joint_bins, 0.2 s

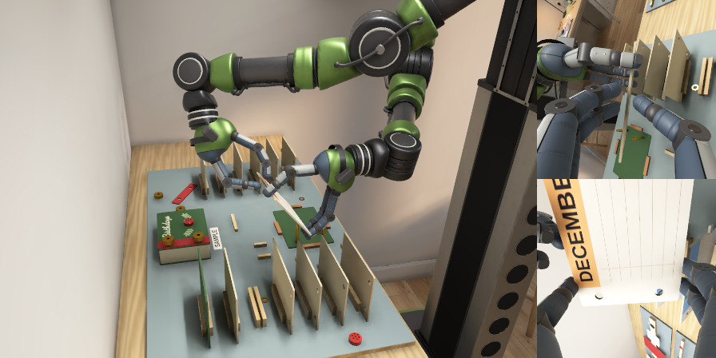R joints -60 9 72 84 59 106, 514 168 1021, 77 9 -63, -64 7 -77, 104, tips 0 -60 145, 12 61 147, -12 61 147. L joints -22 44 39 154 98 6, 564 114 1067, -66 52 -55, 70 15 -70, 13, tips 0 16 145, 12 -14 147, -12 -14 147. Torso joints 817. Base. Camera 726 867 1484, -21 -85 -48, -97 23 1

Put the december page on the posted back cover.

132 116 151 161 122 99 181 128 128 128 128 128 128 128 128 128 129 127 133 127 129 127 32 128 130 128 128 126 128 128 126 128 128 128 128 128
